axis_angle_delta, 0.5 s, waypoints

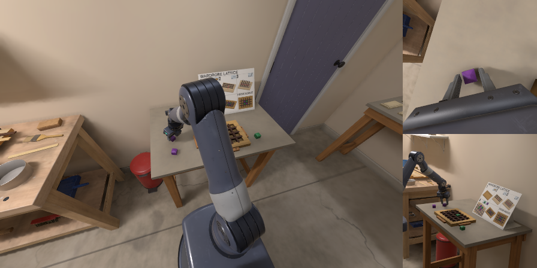R 599 143 32, 28 20 -94, 57 -82 0, 43. Base. Camera 17 131 653, 65 -20 -73, -29 -96 0

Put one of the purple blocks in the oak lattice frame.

position: 0.0 0.0 0.0; rotation: 0.72 -0.11 0.68 0.5; gripper: 0.0
base: 0.0 0.0 0.0
